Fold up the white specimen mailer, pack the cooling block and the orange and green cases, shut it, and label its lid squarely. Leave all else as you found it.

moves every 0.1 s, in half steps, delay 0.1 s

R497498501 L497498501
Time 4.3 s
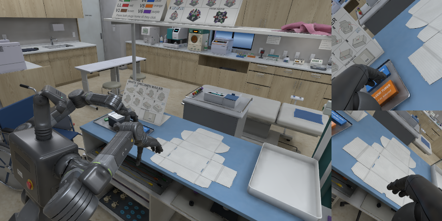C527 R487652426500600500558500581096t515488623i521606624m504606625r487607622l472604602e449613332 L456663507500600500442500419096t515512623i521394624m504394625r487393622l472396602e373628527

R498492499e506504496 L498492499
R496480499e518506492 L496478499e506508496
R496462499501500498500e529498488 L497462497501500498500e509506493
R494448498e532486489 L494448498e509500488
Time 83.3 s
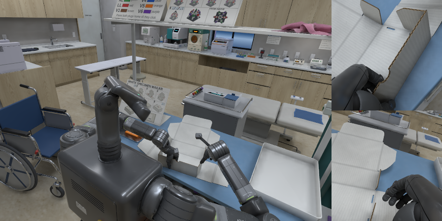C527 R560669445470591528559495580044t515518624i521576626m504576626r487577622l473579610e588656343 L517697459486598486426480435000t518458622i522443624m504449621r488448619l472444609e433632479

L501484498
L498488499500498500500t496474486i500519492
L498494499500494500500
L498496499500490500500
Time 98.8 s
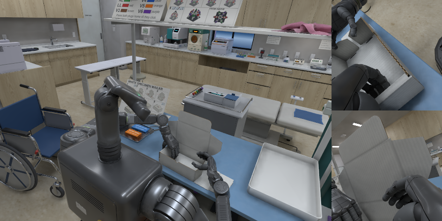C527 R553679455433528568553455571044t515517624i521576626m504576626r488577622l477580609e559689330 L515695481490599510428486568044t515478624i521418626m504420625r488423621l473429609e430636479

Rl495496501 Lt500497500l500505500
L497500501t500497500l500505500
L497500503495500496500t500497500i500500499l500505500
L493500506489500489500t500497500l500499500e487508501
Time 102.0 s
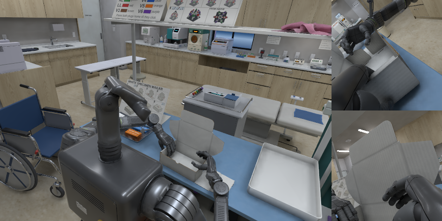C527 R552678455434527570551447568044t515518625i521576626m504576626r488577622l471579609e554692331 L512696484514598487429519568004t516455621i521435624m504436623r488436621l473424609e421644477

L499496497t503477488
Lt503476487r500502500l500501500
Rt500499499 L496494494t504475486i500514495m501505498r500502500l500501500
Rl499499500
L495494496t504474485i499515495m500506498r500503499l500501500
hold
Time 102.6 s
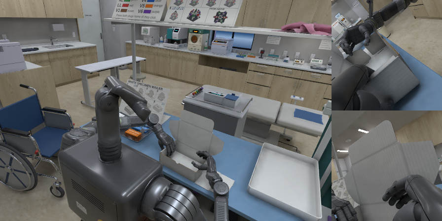C527 R552678455434527570551447568043t515518624i521576626m504576626r488577622l471578609e554692331 L512695483514598487429519568004t516455621i521436624m505437623r488437621l473425609e421644477

hold
hold
L501496498503500503500t502485493i500508498m500503499r500501500
Rt499499501 L501496498509498510500t500499500i500501500m500501500r500501500
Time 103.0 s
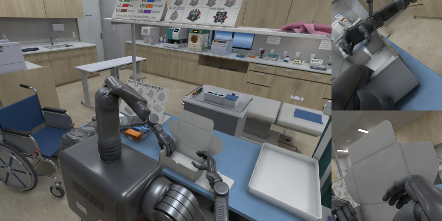C527 R552678455434527570551447568044t516518624i521576626m504576626r488577622l471578609e554692331 L511695483514598487429519568003t516455621i520436624m504437624r488438620l473426609e421644477

L499496497513496512500t500501500i500499500m500499500r500499500l500499500
Rl499500501 L499498497511496511500t500501500i500499500m500499500r500498500l500498500
L496498499509496510500t500501500i500498500m500498500r500497500l500497500
L496498500508496507500t500502500i500498500m500498500r500497500l500496500
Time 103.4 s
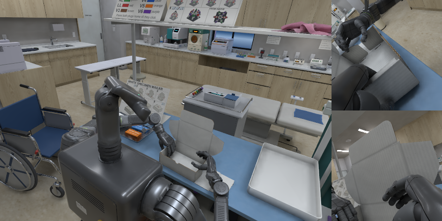C527 R552678455434527570551447568045t515517625i521576626m504576626r488577622l471579610e554692331 L511695483505600495426507567009t516457622i521433625m504434624r488435621l473424609e422641478

L496498500507496505500t500514501i500492500m500492500r500493500l500494500
Rl499500500 L495500502503496503500t500517502i500490500m501491500r500494500
L495504502500494500500t500515501i500490500m501491500r500495500l500499500
L494510504499494497500t499509501i500496501l500502500e489500500
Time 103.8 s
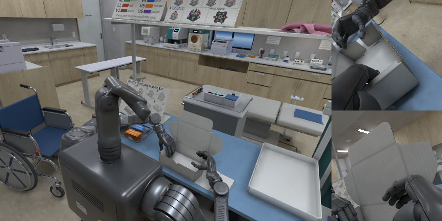C527 R552678455434527570551447568045t515517625i521576626m504576626r488577622l471579610e554692331 L511695484503600498425504566031t516471624i521424625m504425624r488428621l473418609e421640478

L492514503497494497500i500502501m500500501r500499501l500504500
Rt499500499l499500499 L492512503497498497500t500499501i500502501r500499501l500501500
R497502501496498505500 L498506499498504499500t500496501i500505500m500504501l500504500
R497506503493500508500l499499499 L503502497502514501500t500496500i500506500m500505500l500499500
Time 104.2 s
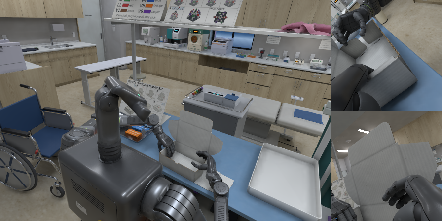C527 R552678455433527570551448569044t515518624i521576626m504576626r488577622l471580609e555692331 L510697484505600496423506564036t515475625i521423626m504424626r487424622l473422609e420641478

R496508505490500509500t499500500l499498500 L507498492503520503500t500495500i500502500m500500499
R496510505488500508500t499500500l499498500 L509498493503520503500t500495500m500498500
R497508503491500507500l498497501 L506498496503512503500t500496500
R497508501 Lt500496499l500499500
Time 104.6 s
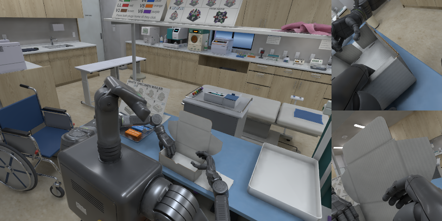C527 R551679456432528568553454571044t515517624i521576626m504576626r488577622l475580608e558689330 L511697483503600497431504572030t515470625i520424626m504424625r487425622l473421609e424641478

Rl496498501 Lt500496500
Ll500499500
Lt500498500l500499500
Lt500497500
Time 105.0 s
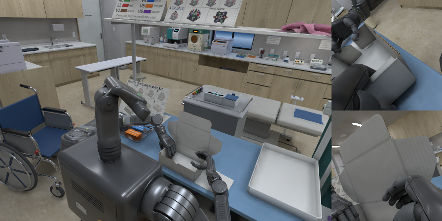C527 R551679456433528568554455571044t515518624i521576626m504576626r488577622l476579609e560689330 L511697483502600498431503573027t515465625i520424626m504424626r487425622l473419610e425641478

Lt500497500l500499500
Rt500499501 Lt500497500
Lt500497500l500499500
Rl495499500 Lt499497500l500499500
Lt499497500l500499500
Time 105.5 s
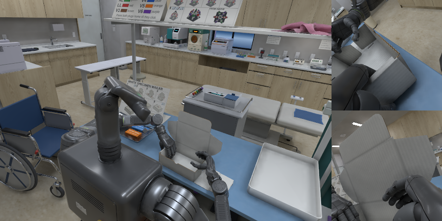C527 R551679456433528568554455572045t515517625i521576626m504576626r488577622l476579609e560688330 L511697483502600498431503573023t516462625i520424626m504424626r487425622l473418610e425641478

Lt500496500l500499500
Rl495499501 Lt501497498i500505499m500503499r500502499l500499500
L499502502t502487494i500511498m500506499r500503499
Rt500501499 L501502503t502480490i500515497m500507498r500503499
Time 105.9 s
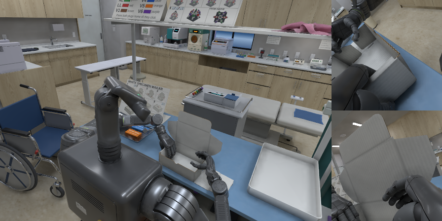C527 R551679456433528568554455571045t515517625i521576626m504576626r488577622l476580609e560689330 L511697483502600498431503573019t515459624i520424626m504424625r487425622l473417610e425641478

Lm500505499r500503500
Lt502480490i500512497m500504499r500503500
L503500497500502500500t502478488i500510497m500503499r500503500
Lt503475486i500512497m500503499r500504499
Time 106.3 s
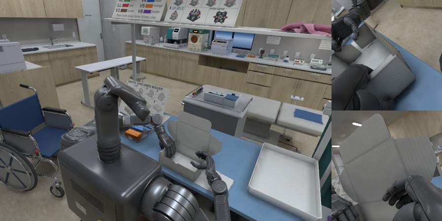C527 R551679456433528568554455572043t515518624i521576626m504576626r488577622l476580609e560689330 L511698484502600498431503572006t516453622i521432624m504432624r487429621l473417610e425641478

Rt499499500 L504498495500500500500t501486494i500507499m500501500r500501500
L502496494500496500500t500499500i500501500m500499501r500498500
Rl495499500 L502494494500492500500t500502500i500499500m500498500r500496501l500499500
Rt499499500 L500494494500492500500t500502500i500498500m500497500r500496500l500498500
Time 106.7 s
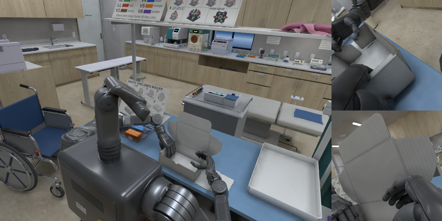C527 R551679456433528568554455572043t515518624i521576626m504576626r488577622l476580609e560688330 L511698484502600497430504572007t516454622i521432625m504433624r487430621l472417610e424641478

L500492496500492500500t500502500i500498500m500496500r500497500
L499492497500492500500t500501499i500498499m500496500r500497500l501500501
Rt499499500l494499501 L500492500500492500500t500512501i500494500m500494501r500495500l500495499
L500492500500492500500t499521501i500493500m500496501r500497500l500496499
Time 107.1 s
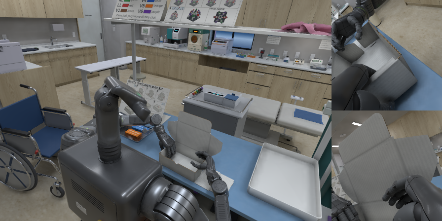C527 R551679456433528568554455572044t515518624i521576626m504576626r488577622l476580609e560688330 L511697483502600497427504568014t516457623i521428625m504428624r487427621l473414610e423641478

L499492502506492496500i500494501r500499500l500498499
L498492506515492489500t499510501m500500501r500503500l500502500
L497492507525494480500i500501501r500504500
L497492507529494475500i500504500r500504500l500503500e447492498
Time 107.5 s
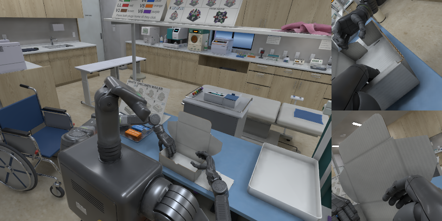C527 R551679456433528568554455572044t515517624i521576626m504576626r488577622l475580609e560688330 L511695484505600502423503564041t515477624i521420625m504423625r488424621l473412609e419640478

Rl495498500 L499492508530496473500i500505500r500504500l500503500
Rt499499501 L498494510532496474500i500505500l500504500
L499496508531498476500r500504500l500505500
Rt499499500 L501494509533498477500l500505500
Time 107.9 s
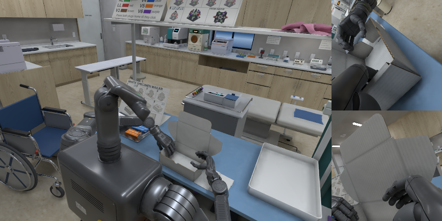C527 R551679456433528568553455572045t515517625i521576626m504576626r488577622l475580609e559688330 L511694486523594525422502562038t515478624i521425626m504424626r487427622l473417609e407639477

Rl496498501 L501494509533500477500m500502500l500504500
L501494509534500475500m500503500l500504500
Rt499500500 L501494509533500477500i500502500m500504500l500504500
L501496509530500478500i500502499r500503499l500504500
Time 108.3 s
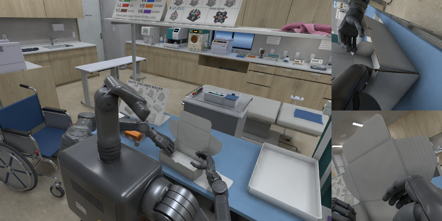C527 R551679456433528568554455571045t515516625i521576626m504576626r488577622l476580609e559688330 L512692488536582544422501562037t515478625i521426626m504426626r487428622l473423609e401640475

R501506503l495497501 L501496507525500482500i500502499m500503499
R504504506t499501500 L500498504515500489500e487504495
R509502510 Lm500503499
R514500514
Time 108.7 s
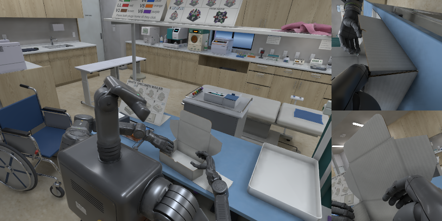C527 R551679456433528568553455572045t515517625i521576626m504576626r488577622l476579609e559688330 L513691490544571555422500563035t515477625i521427625m504428625r487429621l473426609e398642474

R517498516t500500499 Lr501500500
R514498512t501500500l496499500 Lm499502500r500498500
R510498508t501500500 L500500500
L500506500
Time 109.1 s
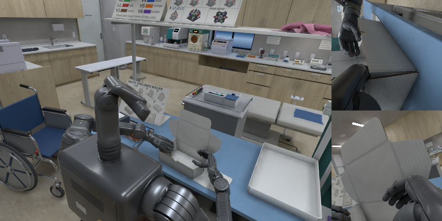C527 R554678459432528568554455572044t514517624i521576626m504576626r488577622l475578609e560688334 L513691490544571555422500563034t515477625i521427625m504429625r488429621l473426609e398641474

L500512500m500501500
L500520500i500500501
L500520500m501500500
Rl496500500 L499522502
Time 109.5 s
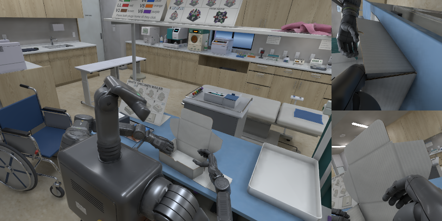C527 R554678459432528568554455572044t515517624i521576626m504576626r488577622l475579609e560688334 L513693490544571555422500563034t515477625i521427625m503429625r487428621l473426609e398642474

L499522504
hold
L496520505i500500499m500500499
hold
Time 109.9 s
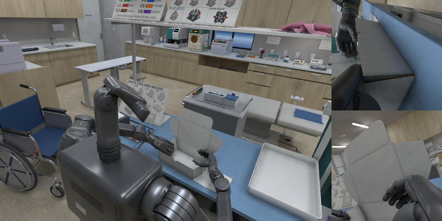C527 R554678458432528568554455572044t515517624i521576626m504576626r488577622l474580609e560688334 L513694489543572555422500562035t515477625i521426626m504429625r487428621l473426609e399642474

hold
hold
Rl497498500 L501512507504502500500t500497500i500499500m500499500r500501500l500502500
L507506509506506500500t500495500r500504500l500505500
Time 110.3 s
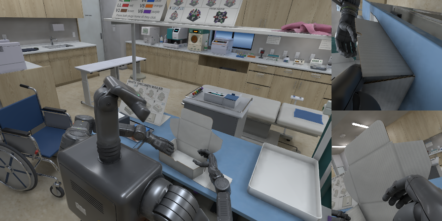C527 R554678459432528568554455572044t515517624i521576626m504576626r488577622l474580609e560688334 L513694489543572555422499562035t515477625i521425625m504428625r487428621l473427609e399643474

L509500510506508500500t500495500m500499501l500505500
Rl497499501 L512496509504506500500t500495500r500504500l500505500
L509492506504504501500t500495500i500500501r500504500l500505500
L509492504t500496500r500504500l500505500
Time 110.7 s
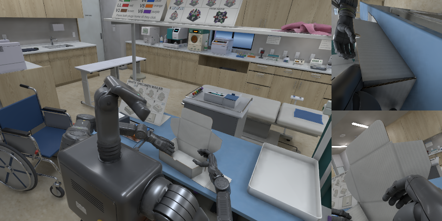C527 R554678459432528568554455572044t515517624i521576626m504576626r488577622l474579609e560688334 L514694490544571555424497565031t515471625i521424625m504427626r487433621l473432609e401642475

L506492502t500496500r500504500l500505500
L506494502499502497500t501493498i500506499m500503499r500497500l500495500
L506496502t502478492i500513497m500507498
L505498504497500497500t504466484i499519495m500510497
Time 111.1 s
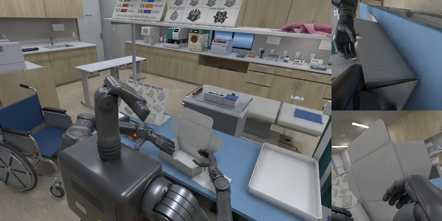C527 R554678459432528568554455572044t515517624i521576626m504576626r488577622l474580609e560688334 L515693492545571554425497566021t516465624i521428625m504430625r487433621l473432609e402641475

L504498501496500494500t503468483i499518495m500509497r500502499
L504496501494500493500t503470485i499515496m500508498r500504499l500501500
L503494499495502491500m500507498l500503500
L501494498496502490500t502471485m500507498r500503500
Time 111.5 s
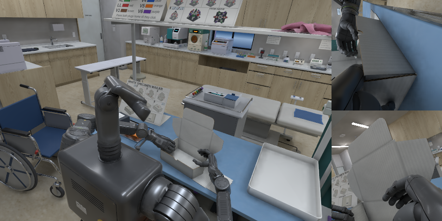C527 R554678459433528568554455572044t515517624i521576626m504576626r488577622l474579609e560688334 L516693492545572553424501565008t517459622i520436624m504436623r487435620l473431609e402641475

L500496496497502492500t502470484i500512496m501508497l500503500
Li500512496r501503500l500503500
Lt502470484m500508497r501504499
hold
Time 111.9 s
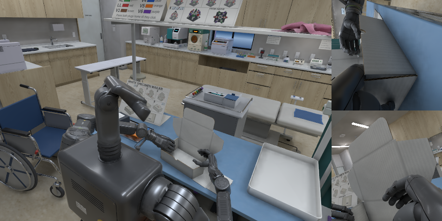C527 R554678459433528568554455572044t515517624i521576626m504576626r488577622l474579609e560688334 L516693493547572552424504564006t516459622i521438623m505437624r488436621l473435609e401641475

Lr500504499
L500502496t501476489i500507498m500506498r500503499
Rl496498500 L500510496503502497500t500481492i500504499m500505499
L502516494504502500500t499485494i500503500m500504499r500502499
L501522496504502501500t498487495i500502500m500503499
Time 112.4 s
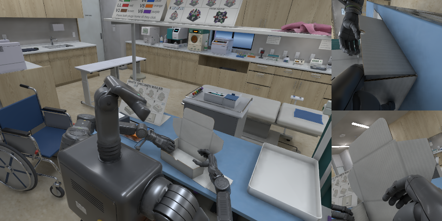C527 R554678459433528568554455572044t515517624i521576626m504576626r488577622l474579609e560688334 L516693493547571552424503565008t516459623i521437624m504437624r488437621l473436609e401642475

Rl497499500 L501526496504504501500t498488495i500501500r500501500
L501530498504502501500t499489496i500500499m501502499
L501530498504502501500t502488496i500502499m501501500
R503504503 L500530500t503488496i500502500
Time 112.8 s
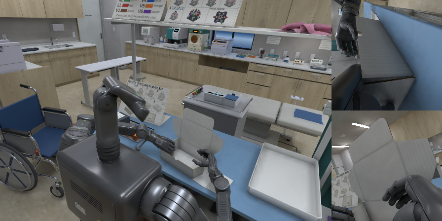C527 R554677459432528568554455572044t515517624i521576626m504576626r488577622l473579609e560688334 L516694492546571553424501565010t512461623i521436624m504437624r488437621l473436609e402642475

L499528502t504489496i500501500m500501500
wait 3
Lt504489497
hold
L499518504502510501500
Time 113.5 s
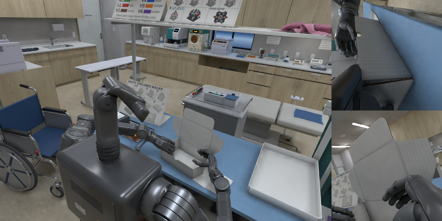C527 R554677459432528568554455572044t515517624i521576626m504576626r488577622l473579609e560688334 L516694492546571553424501565011t512462623i521436624m504437624r488437621l473436609e402642475

L499508504500518500500
Rl497499501 L498500506499522497500i500501500
L499496504497518492500e493506497
L497494503492512488500
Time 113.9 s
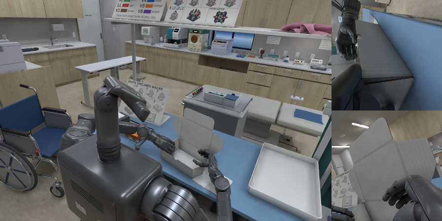C527 R555678459432528568554455571044t515517624i521576626m504576626r488577622l474579609e560688334 L517694492550572548430501572013t513464624i521435625m504437625r488437621l473436609e402641476

L496494500489508485500m500501500
L496494500483504483500t501487495
L498496499481504482500t500486495i500503499m500502499l500501500
hold
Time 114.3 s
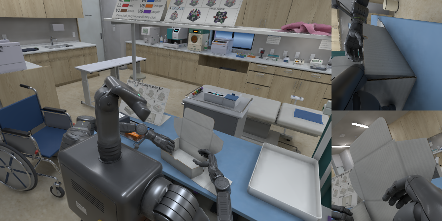C527 R555678459433528568554455572044t515517624i521576626m504576626r488577622l474579610e561688334 L516693492557571542433511573014t514464625i521435625m504436625r488437621l473436609e401644474

Rl497500500 L499498497494504493500l500501500
Li500501500m500501500
Lt500484495
Lt499484495
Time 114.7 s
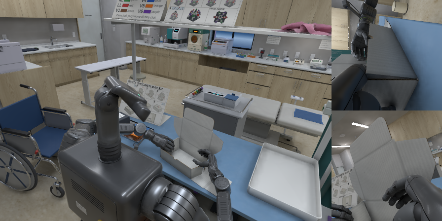C527 R555678459432528568554455572044t515517624i521576626m504576626r488577622l474579609e561688334 L516693492560570538434518573014t514466625i521436624m504437625r488437621l473437609e400647473

Lt501474490i500506498m500504499r500501500
Lt503463482i499513496m500508497r500503499
L500500496t504460479i499514495m500508497r500504499
Lt504461479m500507497r500504499l500503499
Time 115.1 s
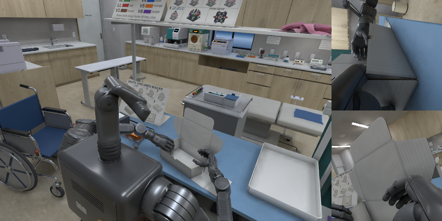C527 R554678459432528568554455572044t515517624i521576626m504576626r488577622l474579609e560688334 L516693493560571538433518572009t513463624i521440623m504439624r488437621l473436609e400647473

Li500507498r501505499
hold
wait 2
Rl497499500 L500508496t504467483i500504498m501504499
L500516496t503470485i500502499m500503499r500504499
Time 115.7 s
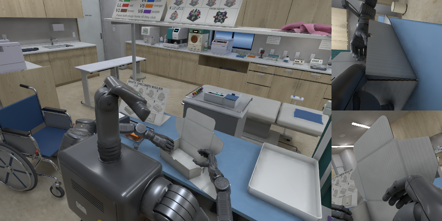C527 R554678459433528568554455572044t515517624i521576626m504576626r488577622l474580609e560688334 L516693493560571538433517573004t512461624i521443623m504441624r488438621l472436609e400647473

L500524496t502472487i500500499m500502499l501503500
L500530496t502474488i499500500
Rl497499500 L501534496t506475490i499503499m500503499r500502499l501502500
L501536498t507476490
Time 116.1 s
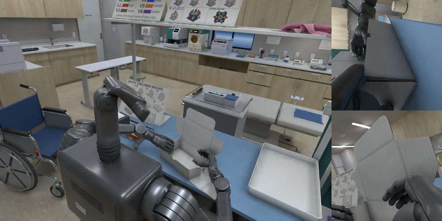C527 R554677459432528568554455572044t515517624i521576626m504576626r488577622l474579609e560688334 L516693492560570538433518572005t511461624i521442623m504440624r488438621l472435609e400648473

L501538498
Lt507477491i500502500
Lr500502500
hold
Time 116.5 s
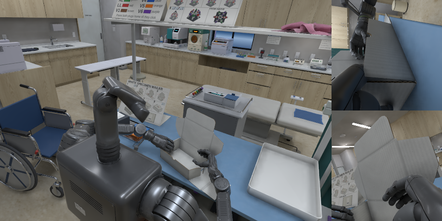C527 R554677458432528568554455572044t515517624i521576626m504576626r488577622l473579609e560688334 L516694492559571538432518572005t510462624i520443623m504441624r488438621l472435609e400648473

Lt508478491i500501499m500502499
hold
Rl497500500 Lr500503499
Lt508478492
hold
L502502505500500500500
Rl498500501
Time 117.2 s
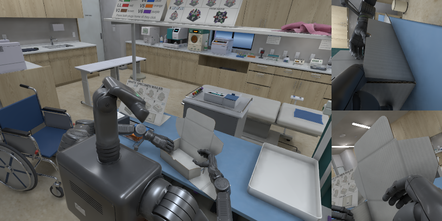C527 R554677458432528568554455572044t515517624i521576626m504576626r488577622l473579609e560688334 L516694492559571538432518571005t509462624i520443623m504441624r487438621l472435609e400648473

hold
Lt507480492i500503499
Ll500503499
hold
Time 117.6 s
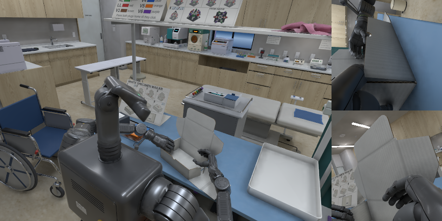C527 R555678459433528568554455572044t515517624i521576626m504576626r488577622l474580609e561688334 L516694493558572539432516571005t510461624i520442623m504440624r487437622l473435610e400647473

Rl497498500 L500498500500500500500l499502500
hold
Ll500502500
Lt506480492l500503499
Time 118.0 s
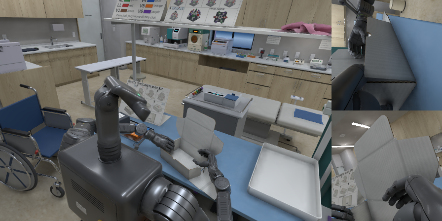C527 R555678459432528568554455572044t515517624i521576626m504576626r488577622l474579609e561688334 L516694493557572540431515571005t510461624i520442623m504440624r487437622l472435610e401646474

Lt504488496i500502499m500502499r500502499l500502500
Lt501498500i500501500m500501500r500501500l499500500
Lt500501500i500499500m500499500r500499500l500499500
Lt500501500i500498500m500498500r500498500l500498500
Rl497498500 L500500500t500501499i500497500m500497500r500498500l500497500
